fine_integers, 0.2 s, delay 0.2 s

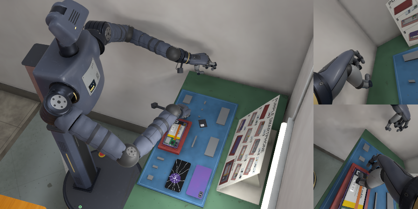R 472 121 62, -1 0 -100, 19 98 0, 14, tips 33 32 109, 16 80 115, 6 42 84, -10 39 69, -21 39 60. L 568 396 150, 42 15 -89, -87 -22 -45, 23, tips 16 -20 106, 17 -73 108, 7 -43 74, -10 -40 66, -21 -39 59. Camera 719 -955 1548, -20 60 -78, 96 26 -5
47176,12122,6190,-2914,-31209,-5,1387,3272,3218,10948,1601,8017,11483,578,4194,8422,-952,3880,6920,-2136,3860,6039,56843,39564,15033,-21625,16633,-3512,2296,1634,-2024,10614,1670,-7322,10797,652,-4318,7375,-960,-4049,6607,-2109,-3887,5940

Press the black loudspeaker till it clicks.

47149,12159,6181,-2911,-31208,-4,2467,5654,10413,7266,2617,13973,10038,459,14817,10724,-1743,14373,9834,-4150,11808,8943,56848,39579,15025,-21627,16633,-3514,2314,1618,-1999,10648,1673,-7326,10793,618,-4343,7329,-973,-4100,6533,-2084,-3891,5950
